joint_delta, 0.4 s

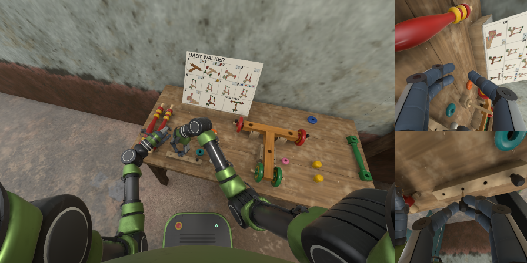R joints -28 11 96 36 -75 155, 462 99 86, -23 22 -95, -50 -86 -7, 6, tips 0 -11 145, 12 13 147, -12 12 146. L joints 13 -10 99 99 -54 73, 566 158 105, 71 -45 -54, 33 -48 82, 23, tips 0 21 145, 12 -19 147, -12 -19 147. Torso joints 589. Base. Head 0 57. Camera 102 1 841, 54 0 -84, 0 -100 0

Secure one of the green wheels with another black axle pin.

R554440640469455558494t500506498i500495498m500495498 L485483508478441321501t500499500i500500500m500500500 B500500500
